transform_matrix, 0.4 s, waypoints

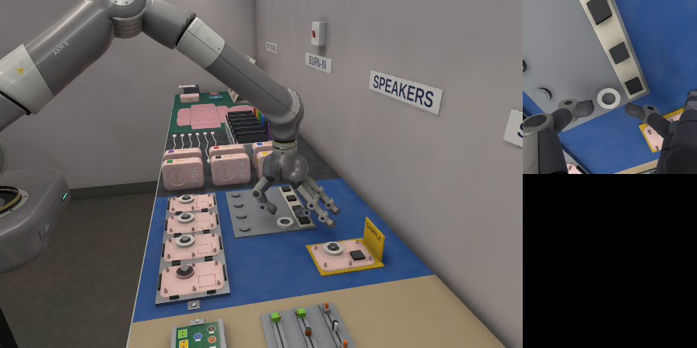R 665 102 838, 2 -2 -100, 83 -56 2, 48, tips 0 -37 158, 30 125 157, 0 34 160, -30 122 159. Base. Camera 419 -644 1307, 22 89 -41, 97 -25 -2
matrix: 0.559 0.829 0.016 0.665 0.829 -0.559 -0.016 0.102 -0.004 0.022 -1.000 0.838; gripper: 0.048; thumb: 0.000 -0.037 0.158; index: 0.030 0.125 0.157; middle: 0.000 0.034 0.160; ring: -0.030 0.122 0.159
base: 0.000 0.000 0.000

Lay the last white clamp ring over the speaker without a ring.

matrix: 0.557 0.830 0.019 0.663 0.830 -0.557 -0.015 0.102 -0.002 0.024 -1.000 0.809; middle: 0.000 0.035 0.160; ring: -0.030 0.126 0.155
